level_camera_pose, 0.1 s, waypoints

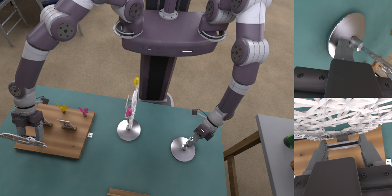R -436 722 250, -8 85 -53, -99 0 16, 65. L 258 803 264, -53 75 -40, -60 -66 -45, 0. Base. Camera 829, 5 84 54, 100 -6 0
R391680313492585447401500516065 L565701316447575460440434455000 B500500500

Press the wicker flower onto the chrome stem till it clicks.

R396672311492585447401500515052 L564703316448576462439435455000
